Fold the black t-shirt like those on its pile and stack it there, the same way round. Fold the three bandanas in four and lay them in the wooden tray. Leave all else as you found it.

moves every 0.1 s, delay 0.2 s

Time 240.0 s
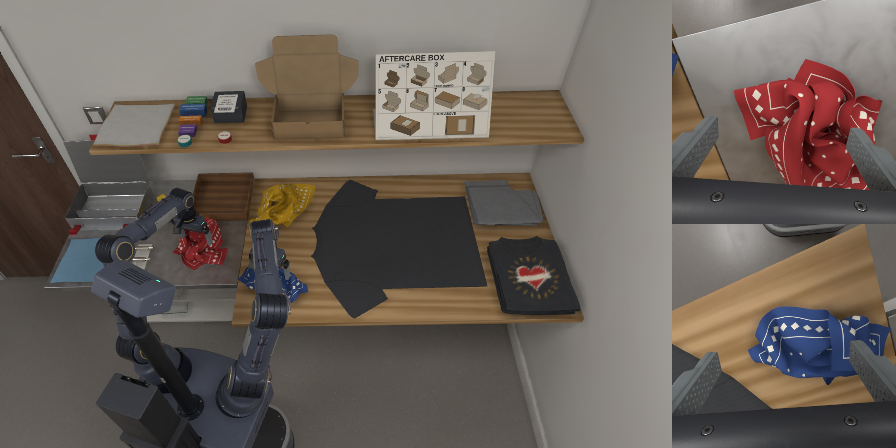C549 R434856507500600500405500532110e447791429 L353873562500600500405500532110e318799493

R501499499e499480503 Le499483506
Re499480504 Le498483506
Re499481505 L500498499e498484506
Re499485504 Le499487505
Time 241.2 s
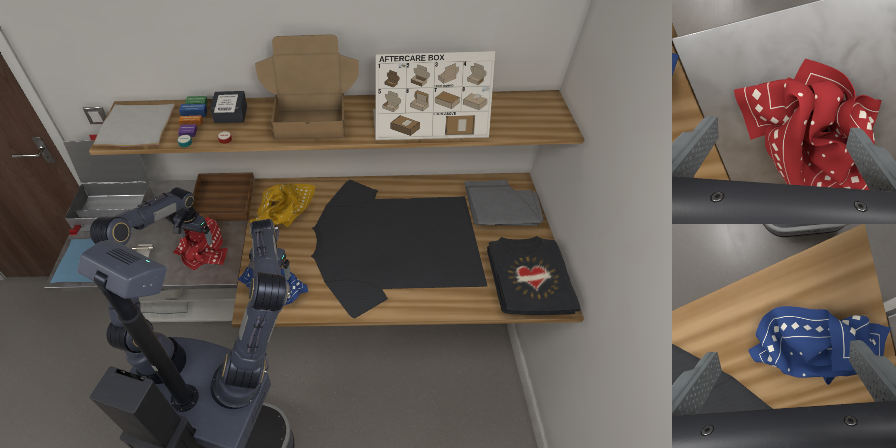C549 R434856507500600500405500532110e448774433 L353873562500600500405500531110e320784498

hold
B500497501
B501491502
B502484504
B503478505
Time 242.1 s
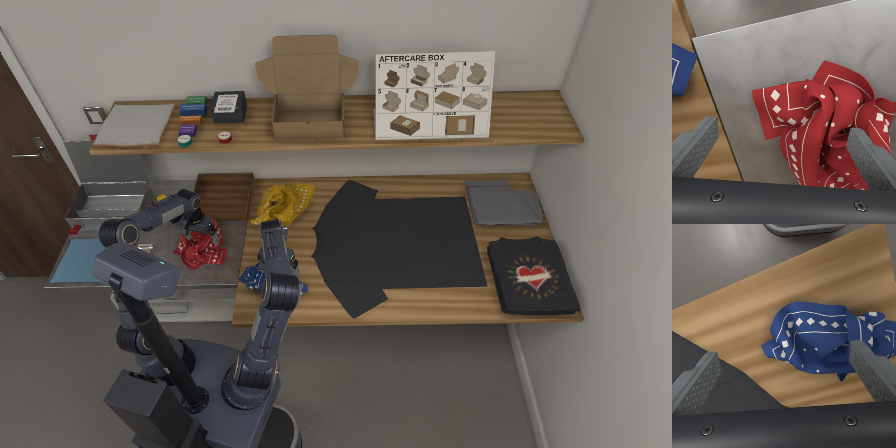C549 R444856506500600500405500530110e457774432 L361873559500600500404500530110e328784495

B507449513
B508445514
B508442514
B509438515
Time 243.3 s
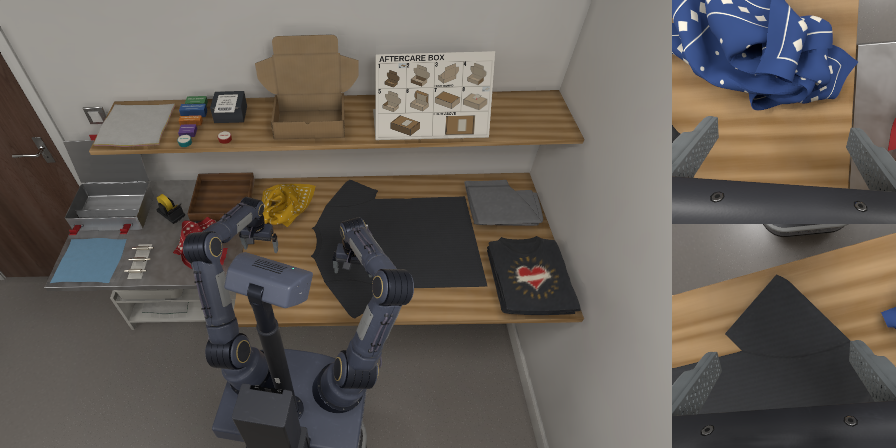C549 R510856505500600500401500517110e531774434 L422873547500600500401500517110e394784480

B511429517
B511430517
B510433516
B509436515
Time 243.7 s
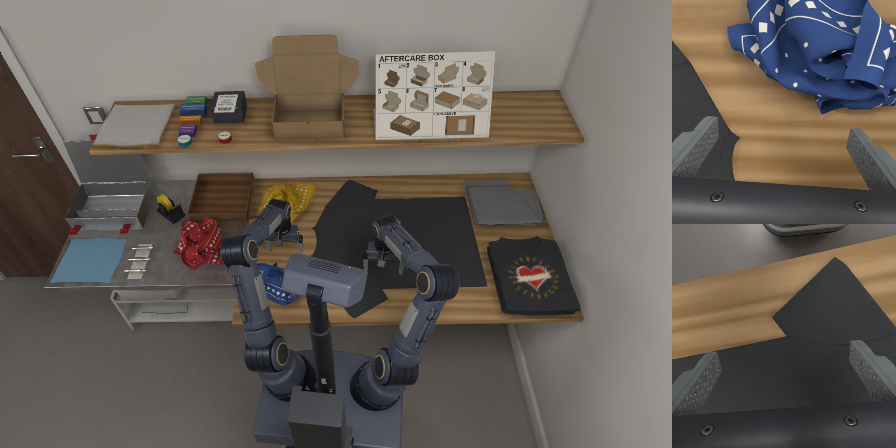C549 R536856507500600500401500512110e561774437 L446873545500600500401500512110e422784476

B509439515
B508444514
B507449512
B506453511
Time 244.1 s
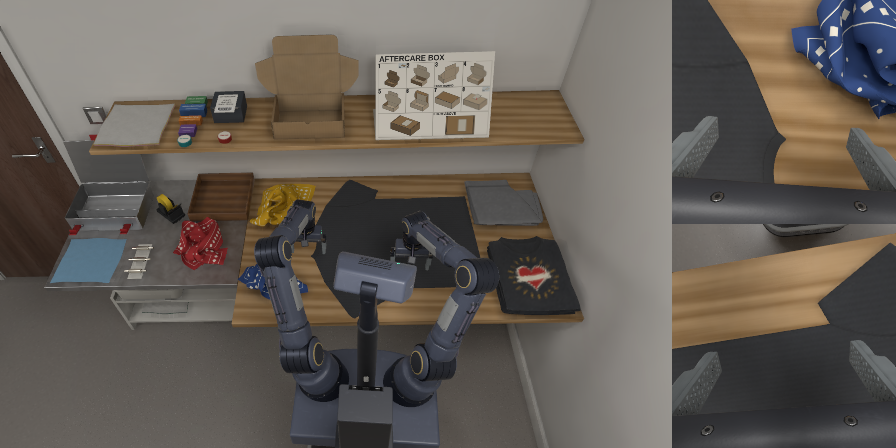C549 R559856510500600500400500507110e587774441 L467873543500600500400500507110e447784473

B506458510
B505466508
B504472507
B503476506
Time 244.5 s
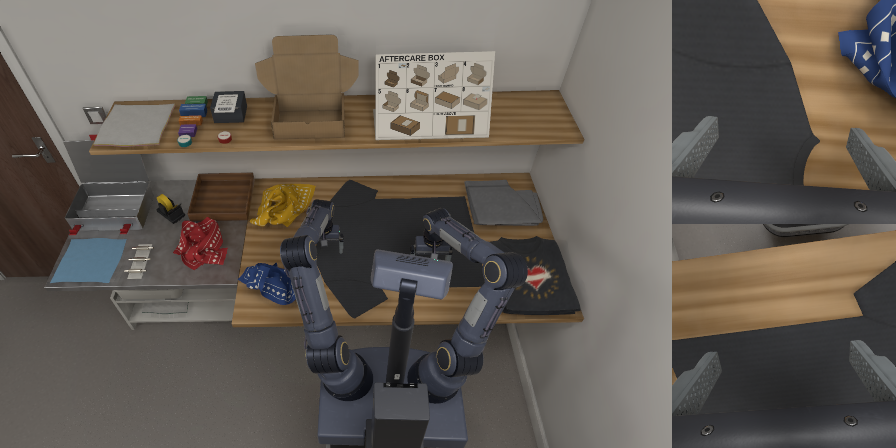C549 R575856513500600500400500504110e606774445 L482873543500600500400500504110e465784472

B502483504
B501490502
hold
hold
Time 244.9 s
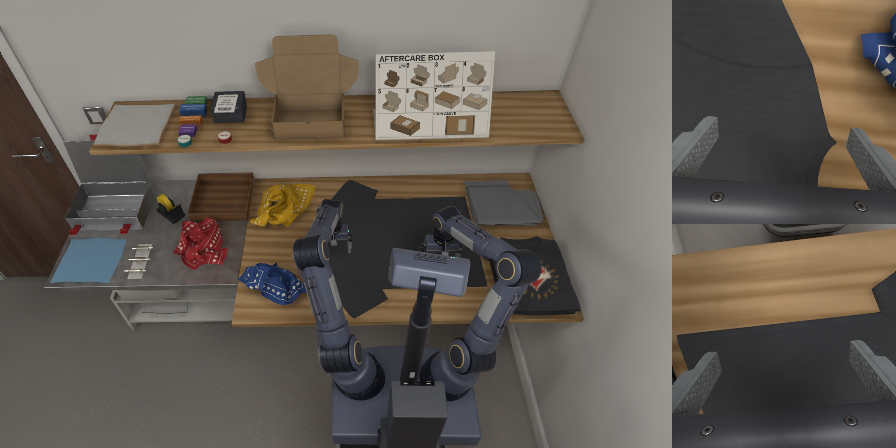C549 R583856514500600500400500503110e616774447 L489873543500600500400500503110e474784472

hold
hold
hold
B499499500
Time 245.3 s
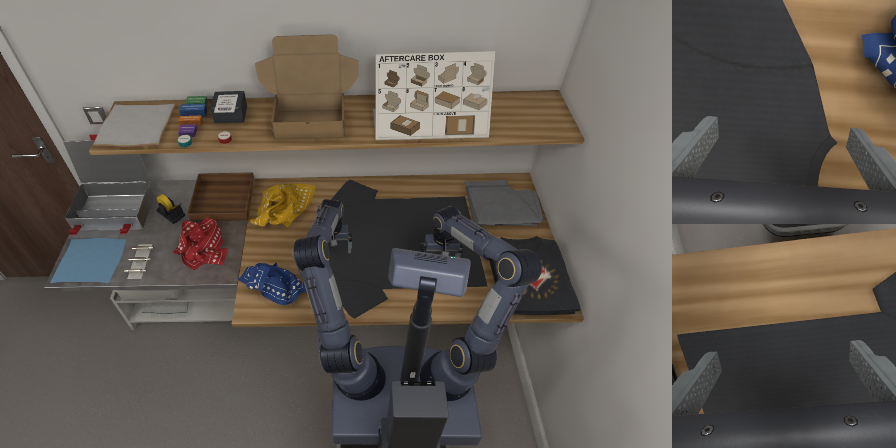C549 R582856514500600500400500503110e617774447 L489873543500600500400500503110e475784472

B492494500
B481485501
B469476502
B461470503
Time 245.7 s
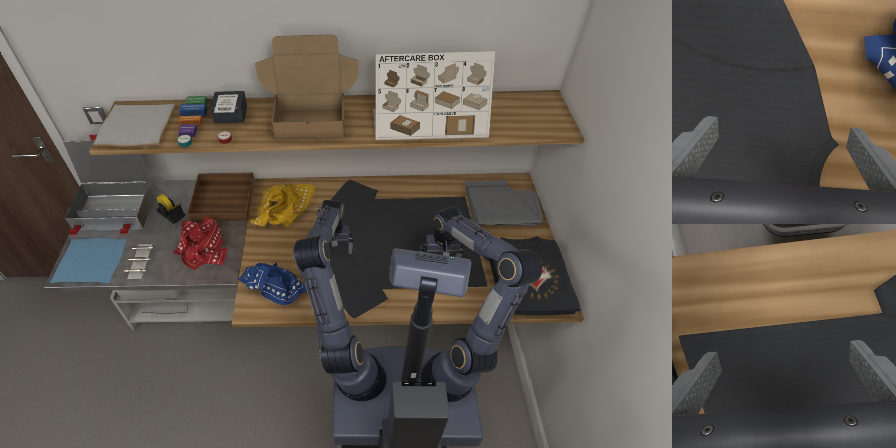C549 R584856512500600499400500503110e618774446 L490873542500600499400500503110e476784471

B456466503
B456467503
B462471502
B472478501
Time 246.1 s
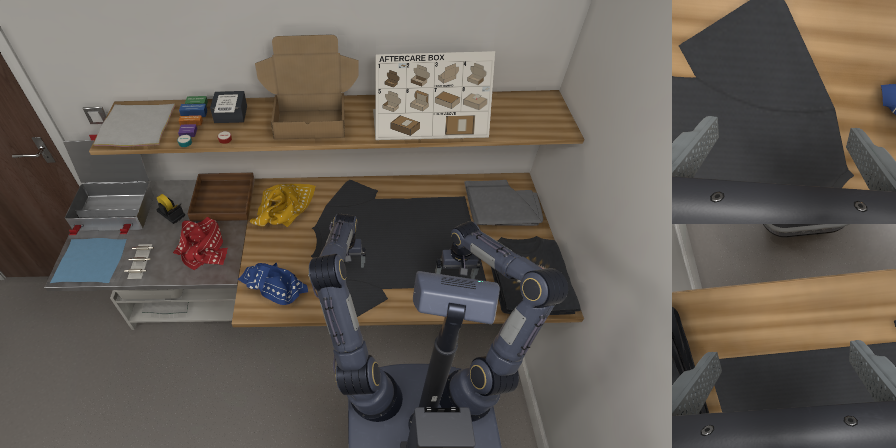C549 R596855494500600500400500502110e629774431 L502873523500600500400500502110e487783454

B483487501
hold
hold
hold
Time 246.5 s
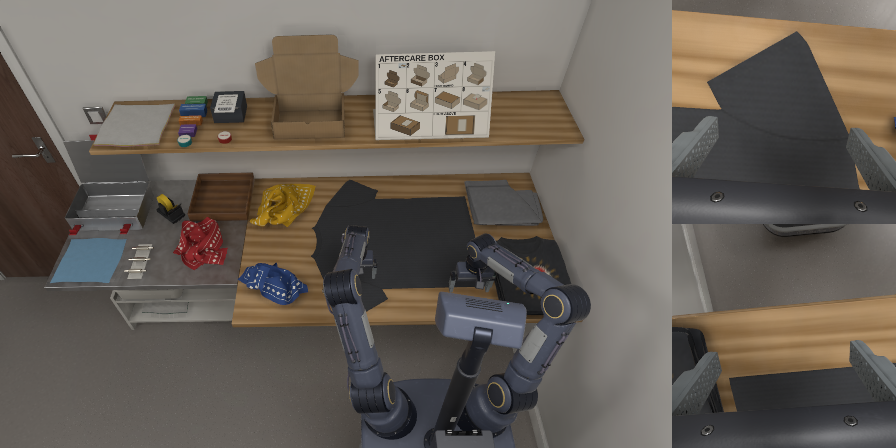C549 R604856484500600500400500502110e638774419 L510872512500600500400500501110e496784442

hold
hold
R503501505500500500497 L501500498500500500497
R505503513500500500491 L501502497500500500491
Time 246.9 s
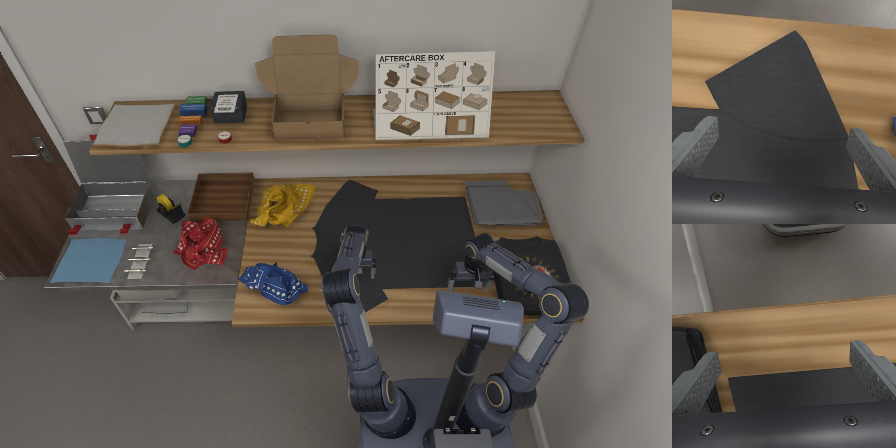C549 R603856485500600500400500502110e638774418 L509873513500600500400500501110e496784441

R509507522 L502505495
R512509529500500500483 L503506492500500500483
R514513535 L504508491
R515517539501500500485 L504511491500500500491
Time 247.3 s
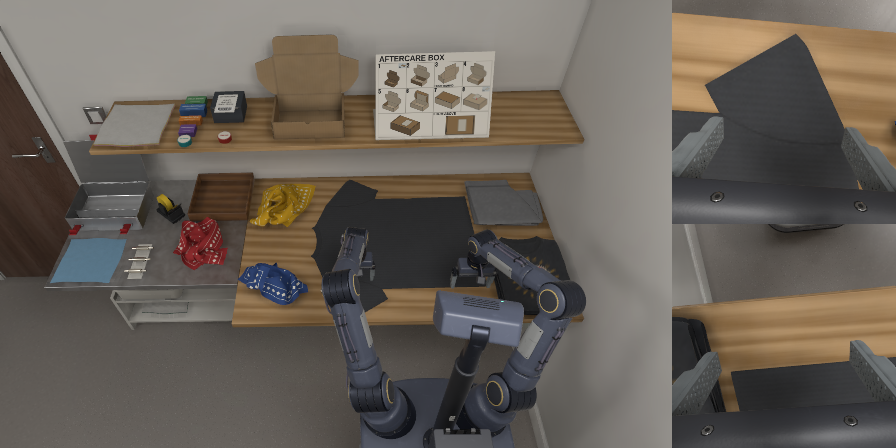C549 R607858491500600500400500501106e638775422 L509874511500600500400500501094e496783441

R516520540 L504513491
R515521537501501500491 L504514491501500500491
R513523534 L504515492
R512524532501500500491 L503516492500501500491
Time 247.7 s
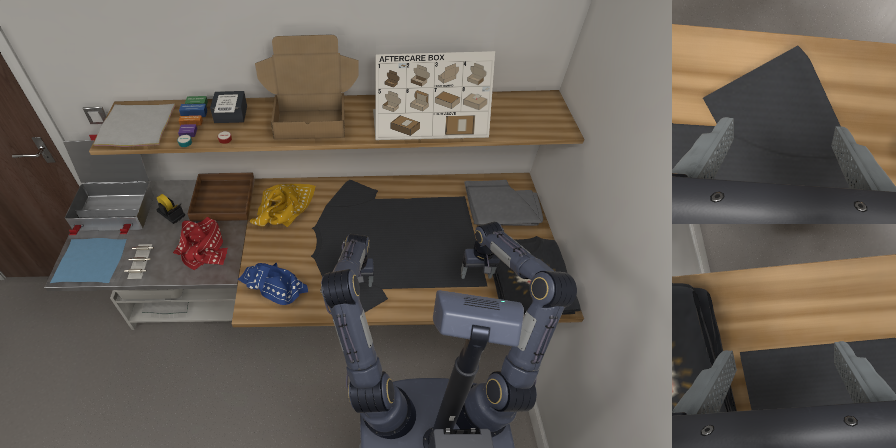C549 R617865506500600500400500502077e638780433 L510880507500600499400500501077e496783440

R511525528 L503518493
R510526524500500500492 L503518493500500500491
R508528522 L502518494
R507528519501500500491 L502518495500500500492
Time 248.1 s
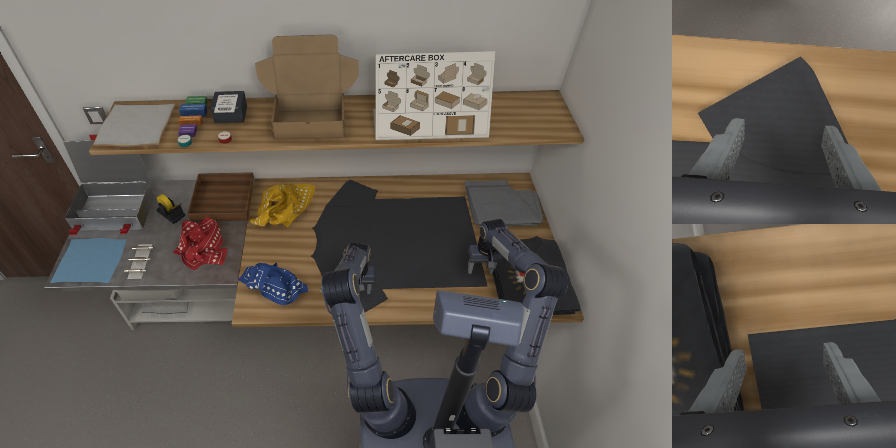C549 R624876518500600500400500502059e638788445 L511887504500600500400500502059e496784441

R505530516 L501520495
R504531513501501500497 L501520495501500500497
R502532509 L501521496
R502531507 L501521497
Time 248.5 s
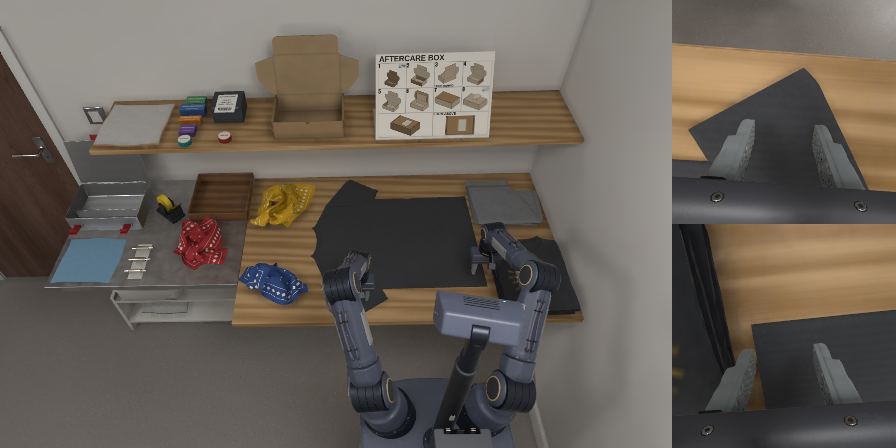C549 R629889525500600500400500502046e639796454 L511896502500600500400500502046e496786444

R501531505 L500520498
R500528503 L500518499
R500521501 L500514499
R500515499 L501510498
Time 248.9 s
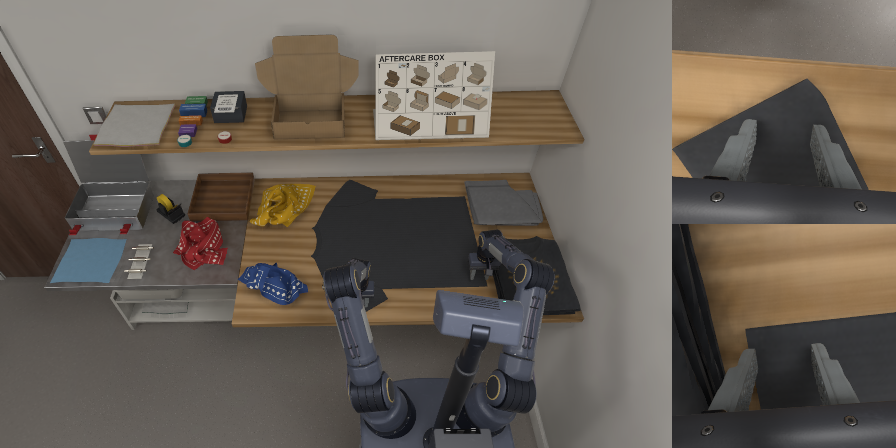C549 R630903528500600500400500503046e639804460 L511905502500600501400500502046e497789448

R500506499
R500502499
hold
R500499499
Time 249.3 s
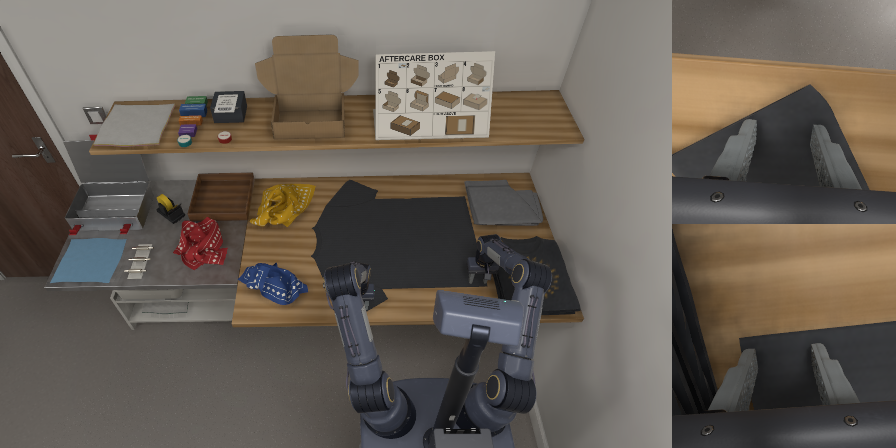C549 R630908529500600500400500503046e638808462 L511908502500600501400500502046e497791451

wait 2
R500498498
L500499499
hold
R500499499
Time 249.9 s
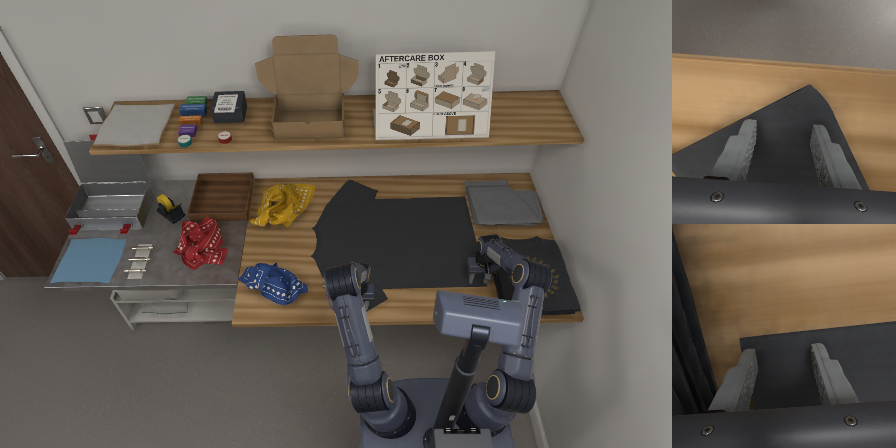C549 R630908528500600500400500503046e638807462 L511908502500600501400500502046e497791451

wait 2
R500501499 L499501499
R500505499 L497505499
R500507499 L496506500
R500505499 L498504500
R500503499 L500502500
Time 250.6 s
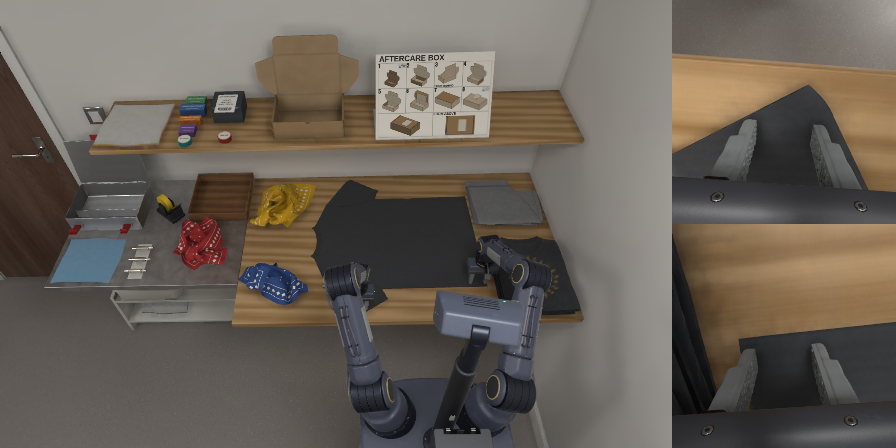C549 R630909528500600500400500503046e638808463 L511909501500600501400500502046e497791451

R501502499 L500502499
R501503499 L500502499
L500503499
hold
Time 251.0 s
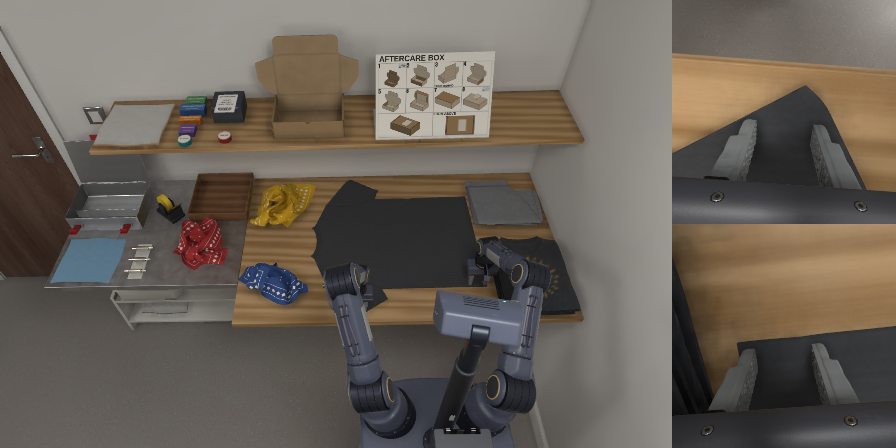C549 R630911528500600500400500503046e638809463 L510911502500600501400500502046e497792452

L500503499
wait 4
R500502499500500500492 L500502499500500500492
hold
L500502499500500500492
hold
hold
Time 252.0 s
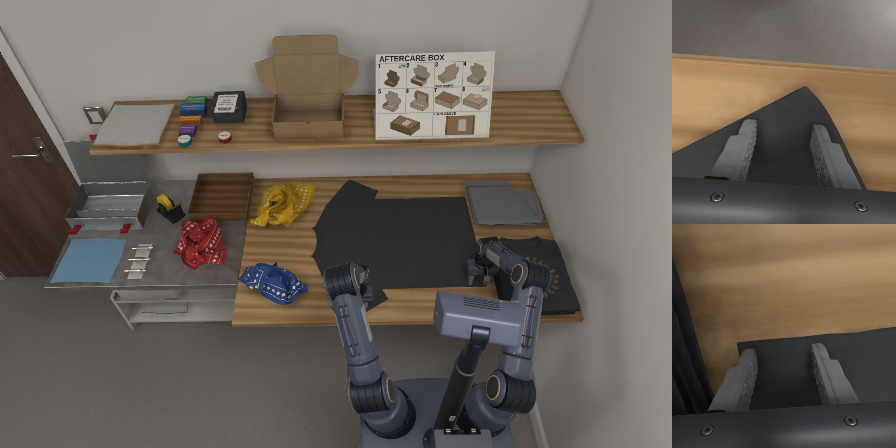C549 R630911528500600501400500503046e638809463 L510911502500600501400500502046e497793452

hold
R500502499500500500494 L500502499500500500493
hold
hold
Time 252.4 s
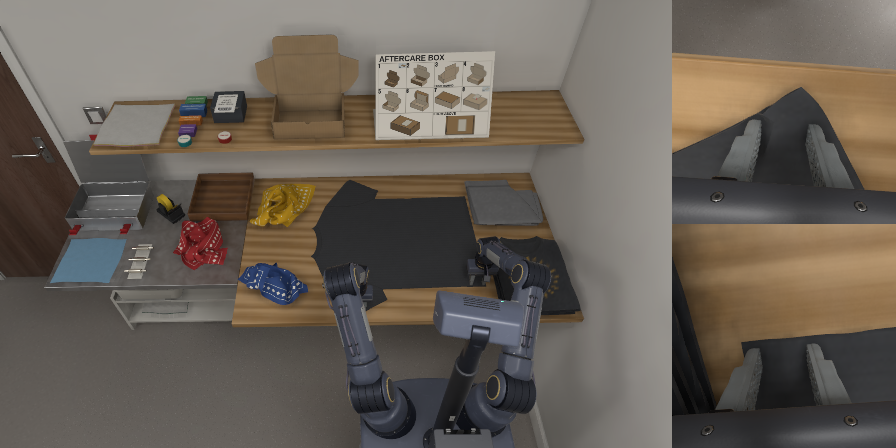C549 R630911528500600501400500503038e638809463 L510911502500600501400500502038e497792452

hold
R501502498499500500493 L501502499499500500493
hold
hold
hold
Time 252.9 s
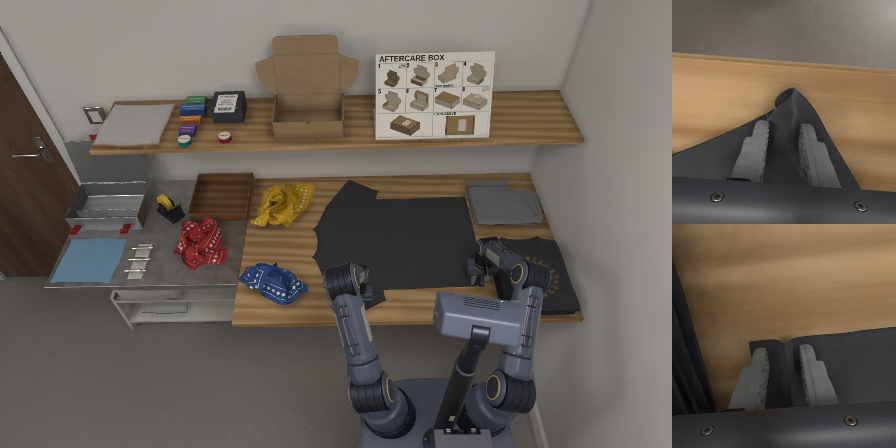C549 R630911528500600501400500503025e638809463 L510911502500600500400500502025e497793452

R500503499500500500493 L500502499500501500494
hold
hold
hold
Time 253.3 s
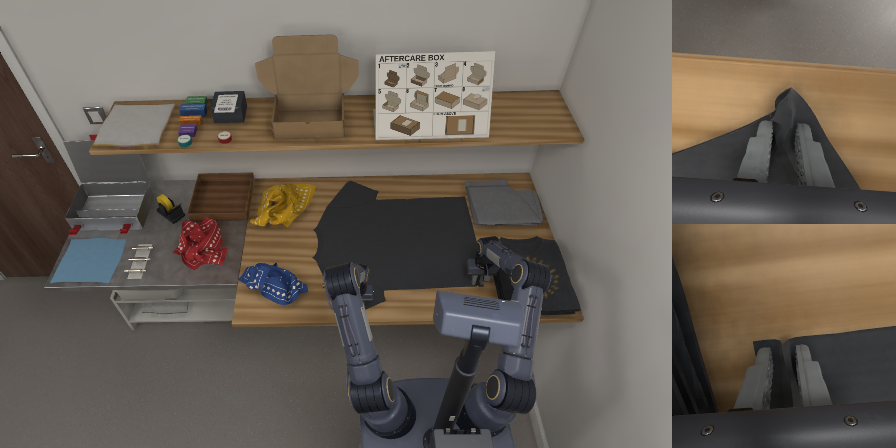C549 R630911528500600501400500503019e638809463 L510911502500600500400500502019e497793453

R501502498500500500493 L500502498500500501493
hold
L500503498500500500500
hold
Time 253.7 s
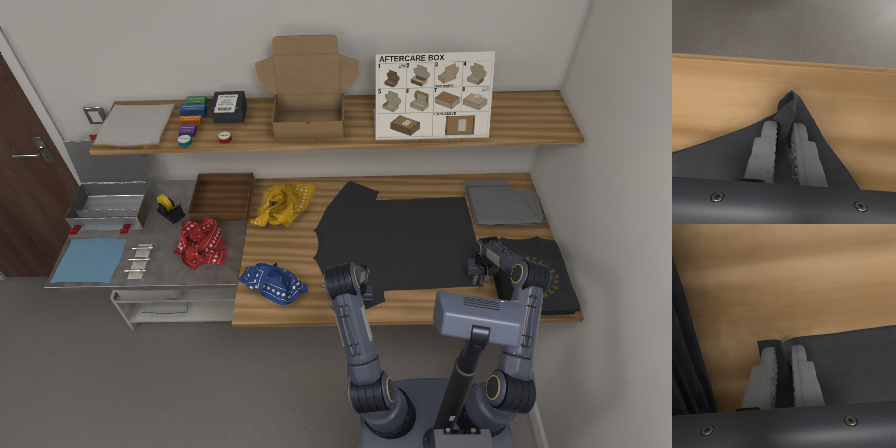C549 R630911528500600501400500503012e638809463 L510911502500600500400500503012e497793453

R500503498499500500495 L500502498500500500495
hold
hold
R501502499
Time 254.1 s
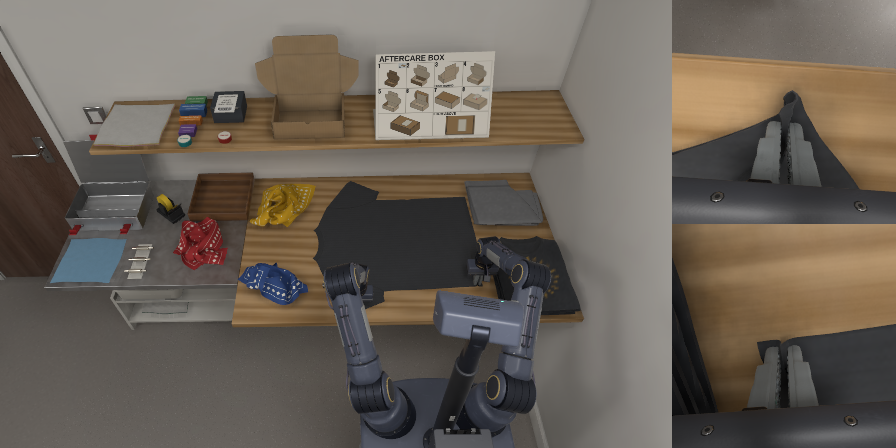C549 R630911528500600501400500503006e638809463 L510911502500600501400500503006e497793452

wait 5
L500503498
hold
R500503499 L500502498
hold
hold
R501502498
L500503498
hold
L500502498
R500503499
hold
hold
R501502499 L500503498
hold
hold
L500502498
hold
hold
hold
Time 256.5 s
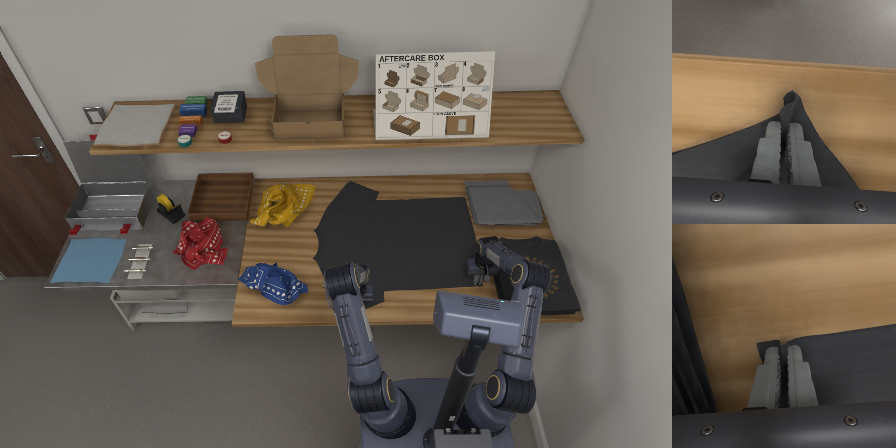C549 R630911528500600500400500503006e638809463 L510911502500600501400500503006e497793452

L500503498
hold
R500503499 L500502498
hold
hold
hold
R501502499 L500503498
hold
hold
L500502498
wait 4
L500503498
hold
R500503499
L500502498
hold
hold
R501502499
L500503498
hold
hold
L500502498
hold
hold
hold
L500503498
hold
R500503499
hold
hold
R500500496 L501500496
R499497494 L502497494
R498494490 L503493491
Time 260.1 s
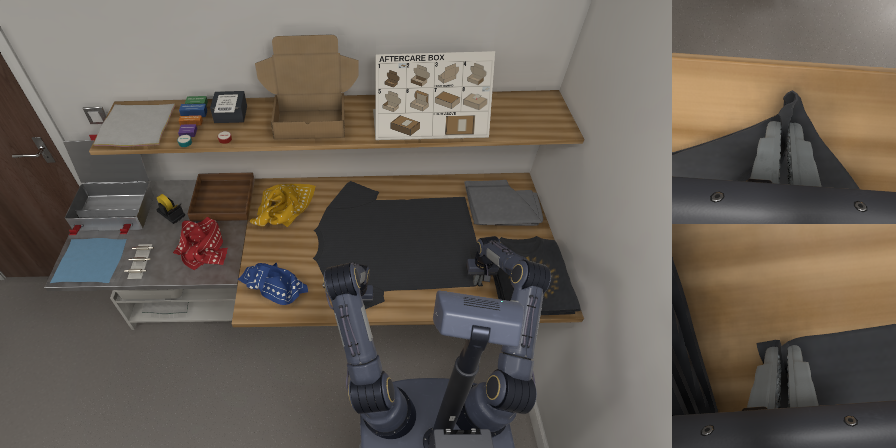C549 R630911528500600500400500503006e638809463 L510911502500600501400500503006e497793452

R498491486 L505491487
R500492481 L506492482
R501495478 L506495478
R502497475 L506497475
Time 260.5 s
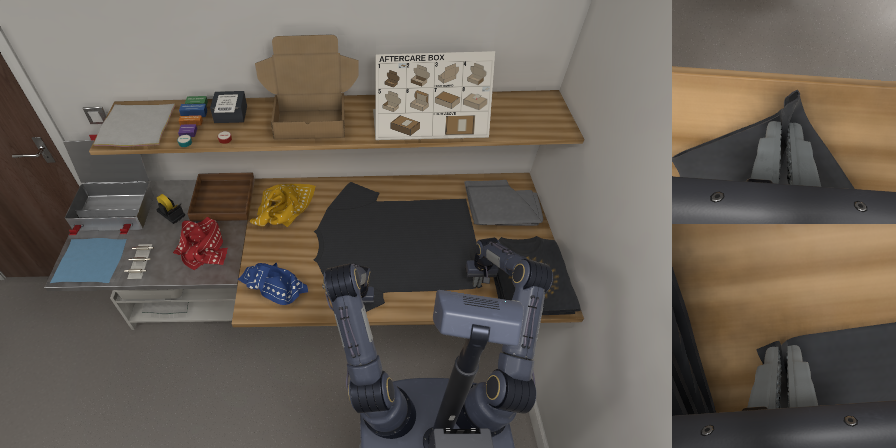C549 R628908524500600500400500503006e638805461 L511908498500600500400500503005e497790449

R504498474 L505498474500500500495
R505498472 L505499473
R505499473 L505499473
R505499473 L506499473
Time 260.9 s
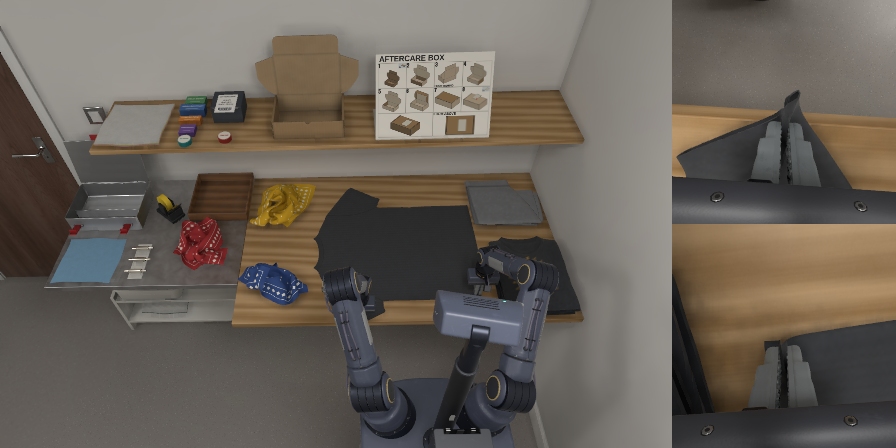C549 R627908514500600500400500503006e639799456 L511907487500600501400500503005e497785444

R505499474 L506499474
R505499474 L505499474
R504499475 L505499475
R504498475 L505499475
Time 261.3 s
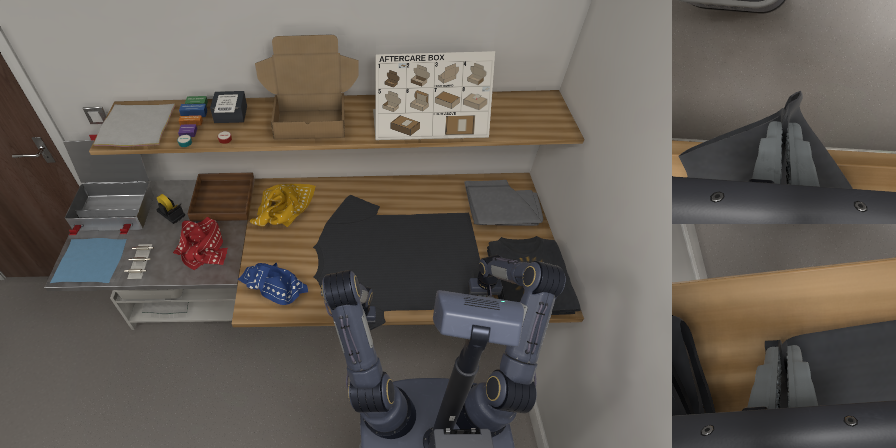C549 R626907503500600500400500503006e640793450 L511907476500600501400500503004e496782438

R505498475 L504499475
R505499474 L505499474
R505499474 L505499474
R505499474 L505499474
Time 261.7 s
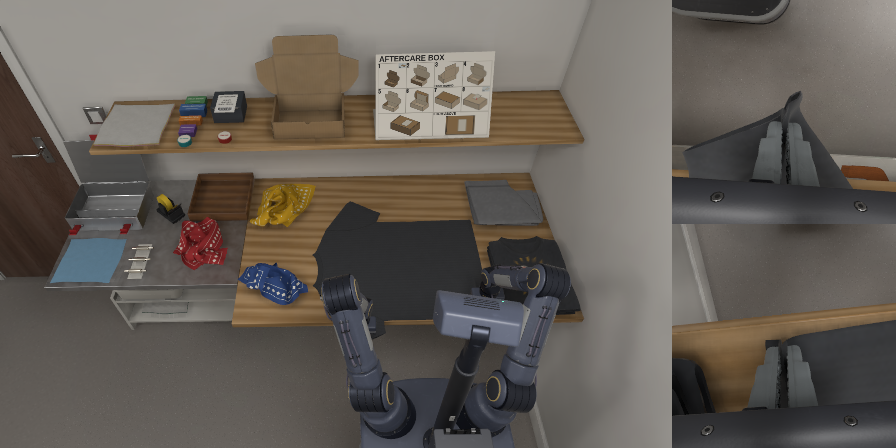C549 R626907492500600500400500503006e640788444 L511907465500600501400500503004e496779433

R505499474 L505499474
R505499477 L504500477
R504500481 L503500480
R503500486 L503500486
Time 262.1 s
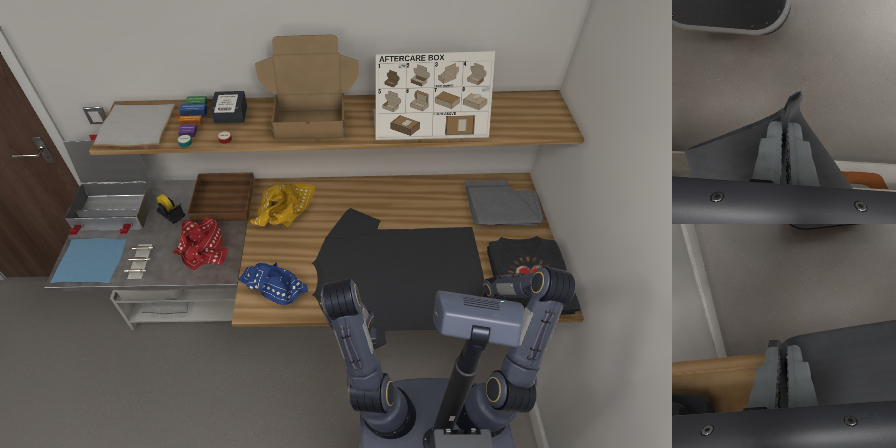C549 R626907481500600500400500503006e640784439 L510907455500600501400500503004e496776427

R502500490 L502499490
R501499495
R501499498 L500500498
hold
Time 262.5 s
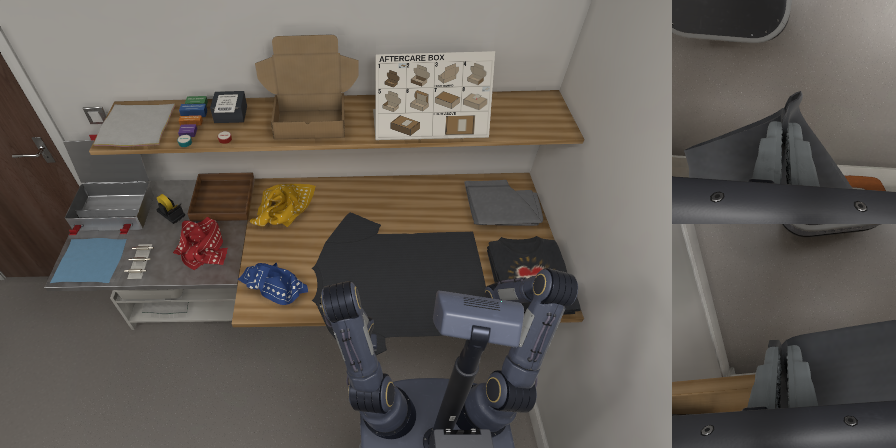C549 R626907476500600500400500503006e640782436 L510907449500600500400500503004e496775425

hold
hold
hold
R500500499
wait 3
R500498500 L500496500499500500500
R500496501499500500500 L499491501498500500500
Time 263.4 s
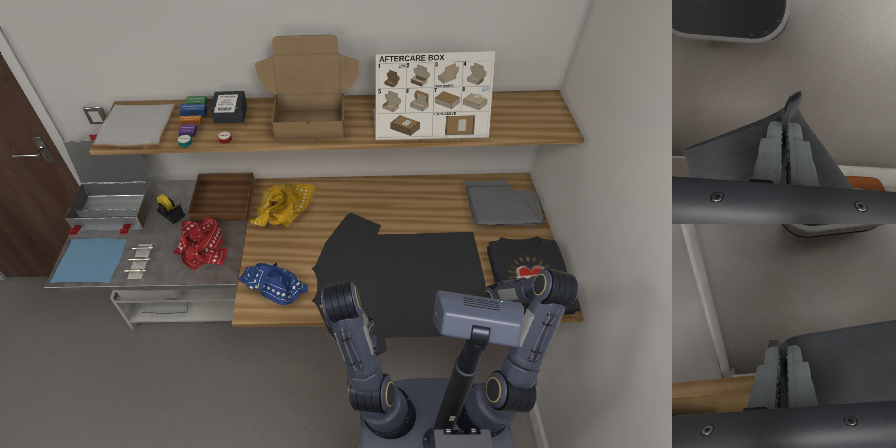C549 R626907476500600500400500503006e640782436 L510907449500600500400500503004e496775425

R500493502497500500500 L499485503497500500500
R500491502496500499500 L498480506496500499500
R500490504495500499500 L498476510495500499500
R499489505495499499500 L498474512495500499500
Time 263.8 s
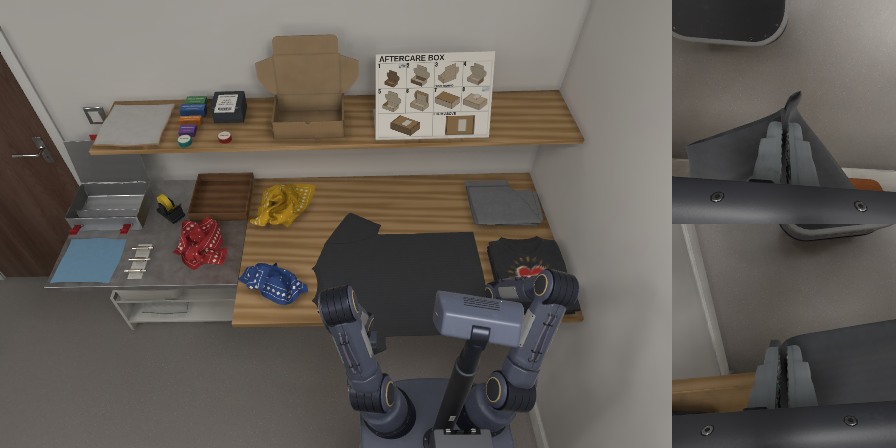C549 R626905477500600497400500503006e641782435 L510902451500600497400500503004e494774421

R499488507495500499500 L497474514495500499500
R498488507495500499500 L496474516494500499500
R498489508494500499500 L496476518494500499500
R498490509495500499500 L496477520495500499500
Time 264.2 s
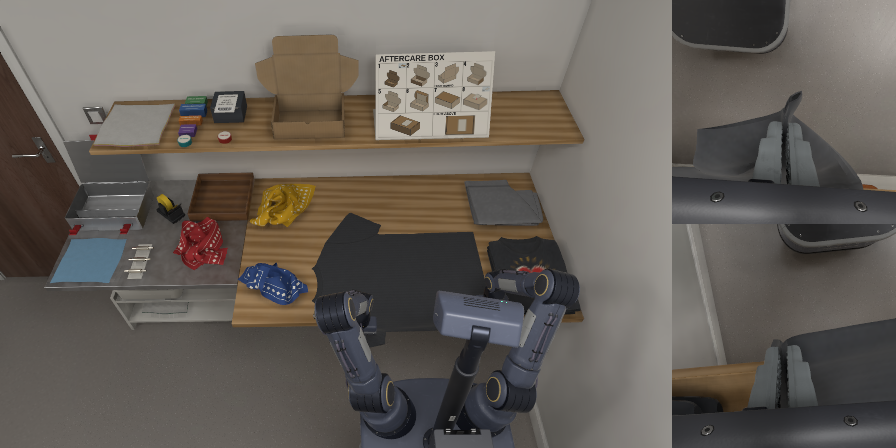C549 R626900479500599490400500502006e641783436 L510891456500599489400500502004e492773415

R498491510495500499500 L495478521495500499500
R498491509495500499500 L495480521495500499500
R498492510495500499500 L495482523495500499500
R498492511495500499500 L495483525495500499500
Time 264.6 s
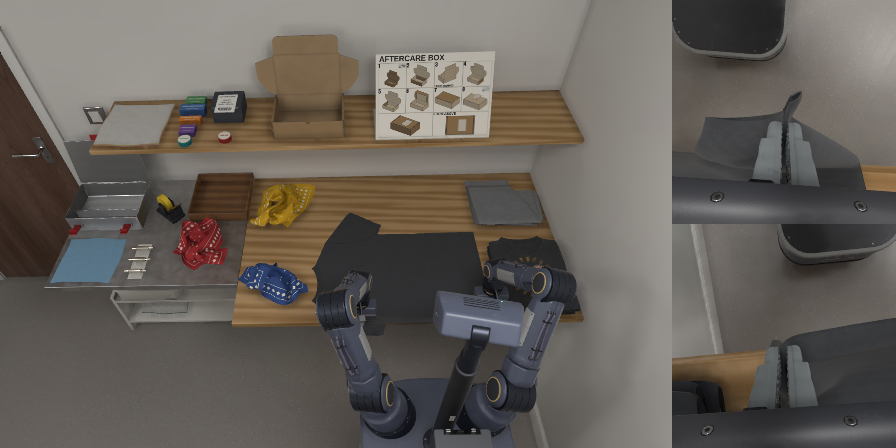C549 R626896484499598482400500502006e641784439 L510882466500598481400500502004e493774418

R498493512495500499500 L495484525495500499500
R498493512495500499500 L494485526495500500500
R498494512495500499500 L494487526495500500500
R498495513495500499500 L494488527495500499500
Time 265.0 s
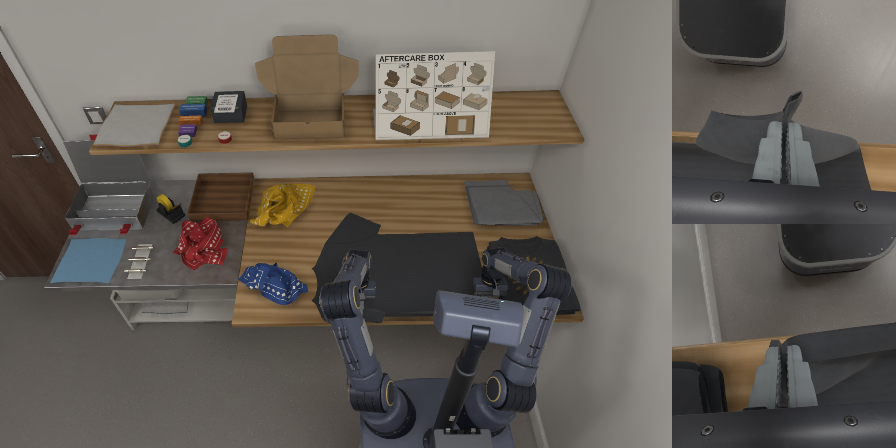C549 R626893489499597474400500502006e640787443 L510874477500596473400500502004e496776426

R498496512496500499500 L494491527496500499500
R498496512496500499500 L494492527496500499500
R498497511496500499500 L495493524496500499500
R498498509497500499500 L495495521497500500500
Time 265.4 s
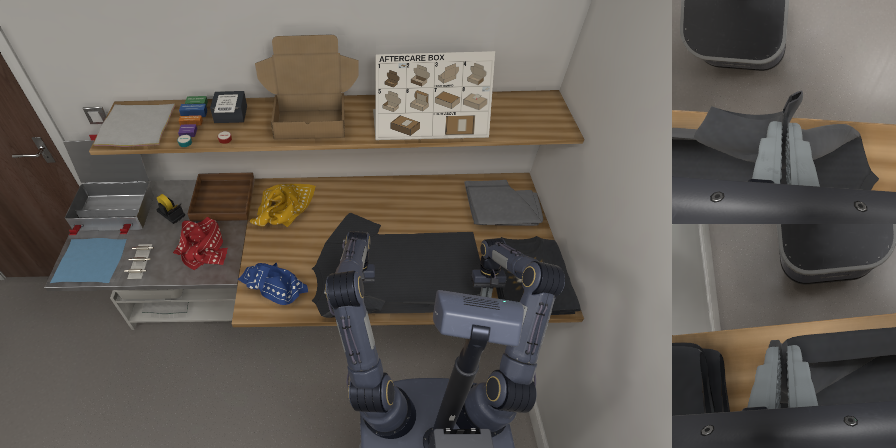C549 R626891495499594467400500502006e639792449 L510870489499594466400500502004e499780437

R498498507498500500500 L496496515498500500500
R499498504498500500500 L498497509
L499499504499500500500
hold
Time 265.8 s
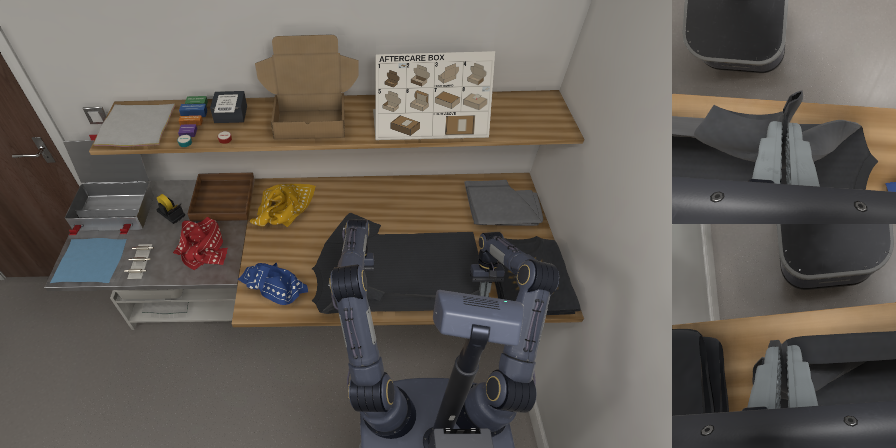C549 R626891499499593463400500502006e637796453 L510868497499593462400500502004e502786446

hold
hold
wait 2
R501499498 L501499498 B501500500
R501499497 L501499497 B502500500
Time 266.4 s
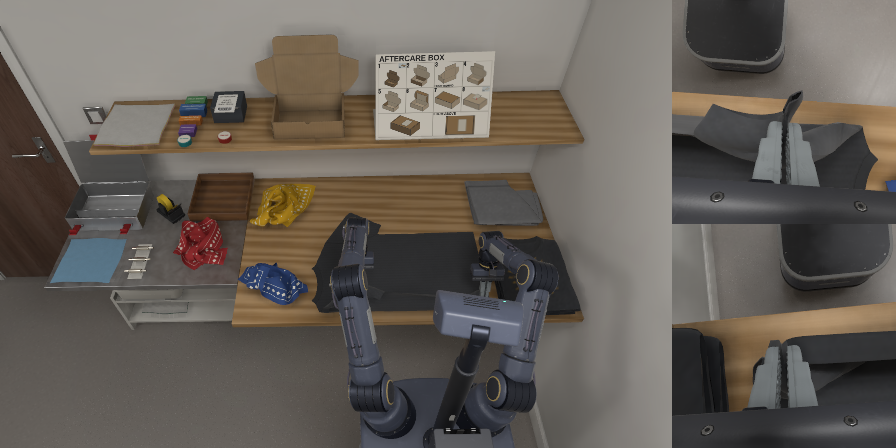C549 R626890499499592462400500502006e637796454 L510868499499592461400500502004e502787448

R501500496 L501499496 B504500500
R501500494 L501499494 B505500500
R501499493 L501499493 B506500500
R502499492 L501499491 B507500500
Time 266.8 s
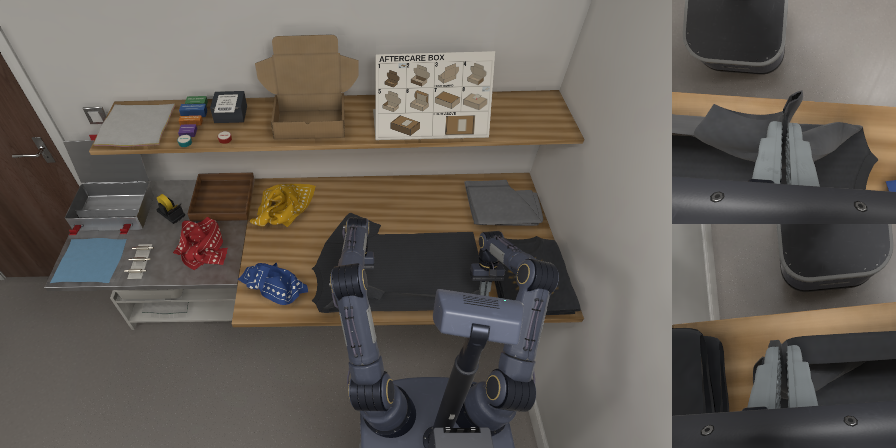C549 R626891499499592462400500502006e637796455 L510868499499592461400500502004e502786448

R502499491 L501499490 B509500500
R502499490 L502499490 B510500500
R502499489 L502500489 B511500500
R502499487 L502500488 B511500500
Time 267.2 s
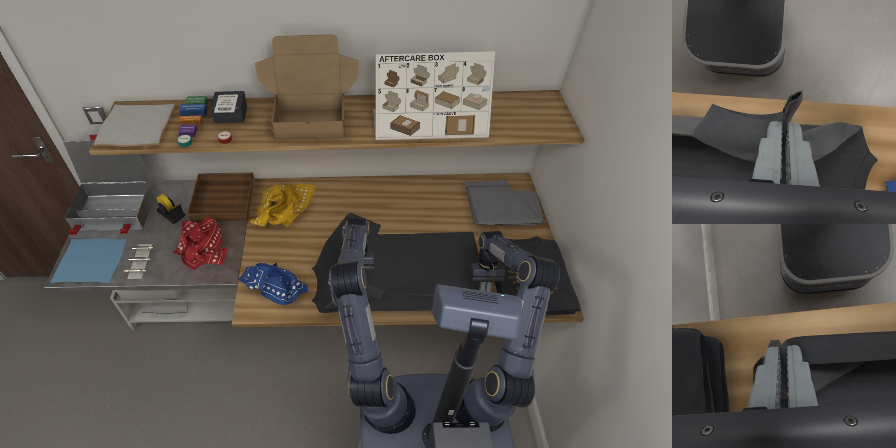C549 R626890499499593462400500503006e638794456 L510868498499592461400500502004e501785448

R502499487 L502499487 B512500500
R503499486 L503498485 B514500500
R503499486 L503499486 B514500500
R503500485 L503499485 B515500500
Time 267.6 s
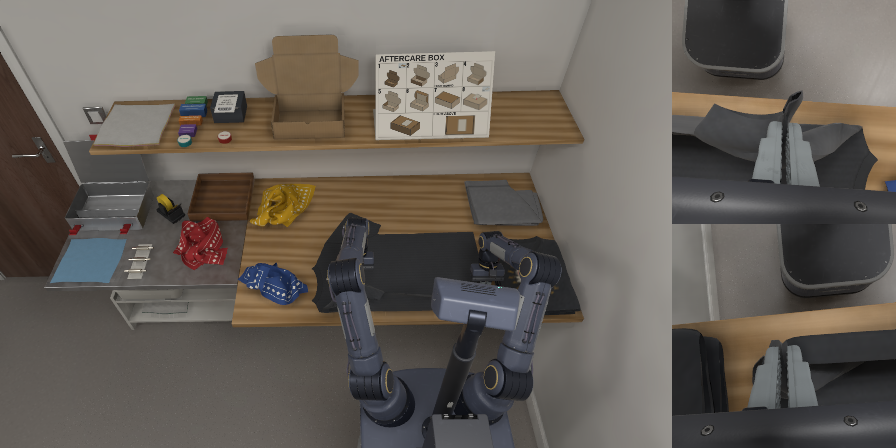C549 R626890499499593462400500502006e639791458 L510868498499592461400500502004e500782450

R503499484 L503499484 B515499500
R503499483 L503499483 B516499500
R503499483 L503500483 B516500500
R503499483 L503499483 B517500500
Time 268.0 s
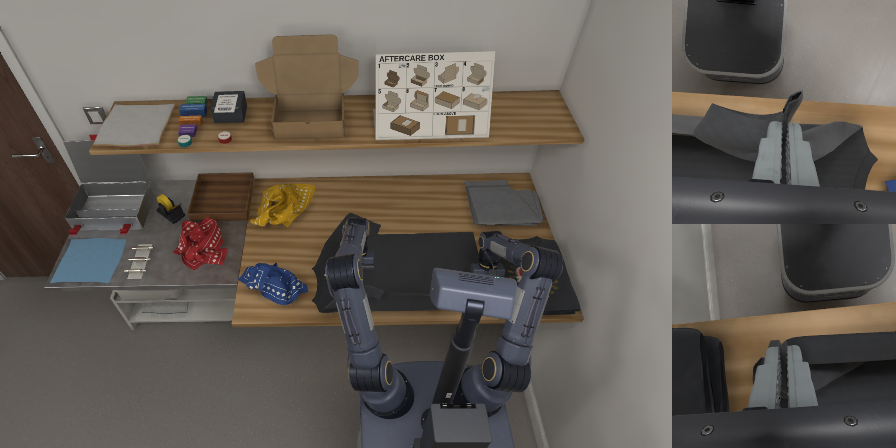C549 R626890499499592462400500502006e640789460 L510868499499592461400500502004e499780451

R503499483 L503499483 B517500500
R504500482 L504499482 B517500500
R504500482 L503500482 B517500500
R503499482 L503500482 B517500500
